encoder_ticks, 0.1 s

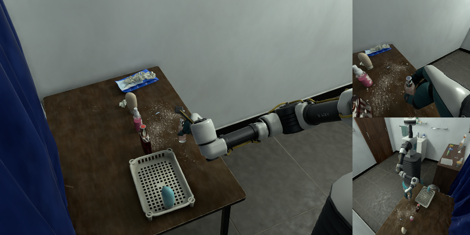R joints 1 46 90 -5 -96 150, 359 -650 84, 40 -46 -79, -76 -65 0, 23, tips 15 27 124, 21 65 126, 4 65 125, -12 59 122, -28 61 109. Torso joints 309. Camera 685 189 989, -25 -69 -68, -92 38 -5
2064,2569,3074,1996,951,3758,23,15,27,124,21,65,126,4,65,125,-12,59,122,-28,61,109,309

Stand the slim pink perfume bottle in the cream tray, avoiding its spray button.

2096,2568,3121,1988,930,3690,8,16,40,121,20,56,123,4,61,123,-12,59,122,-28,61,109,309
